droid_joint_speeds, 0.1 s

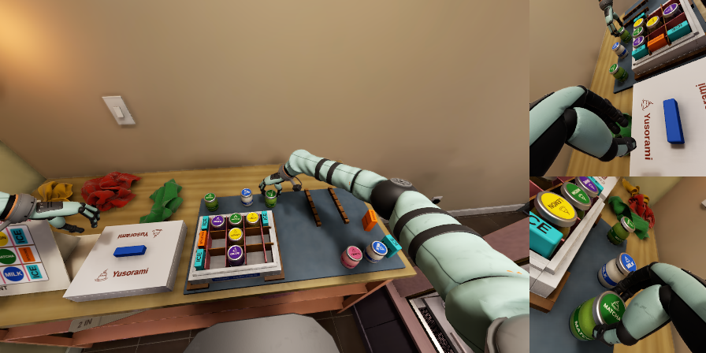R joints 67 33 -69 56 120 -57 -36, 577 -86 88, 0 0 -100, 30 95 0, 42, tips 13 11 105, 17 66 105, 3 66 105. L joints 77 101 -101 93 161 -53 -64, 411 456 203, 0 0 -100, -58 81 0, 15, tips 13 -25 104, 18 -53 106, 3 -54 105. Torso joints 330. Base. Camera 102 -7 645, 72 -8 -69, -10 -99 1

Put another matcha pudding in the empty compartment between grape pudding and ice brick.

[0.20, 0.27, -0.05, 0.48, -0.08, -0.05, 0.53, 0.67, 0.000, 0.000, 0.000, 0.000, 0.000, 0.000, 0.000, 0.000, 0.000, 0.00, 0.00, 0.00, 0.00, 0.00, 0.00, 0.00, 0.81, 0.000, 0.000, 0.000, 0.000, 0.000, 0.000, 0.000, 0.000, 0.000, 0.000, 0.000, 0.000, 0.00]
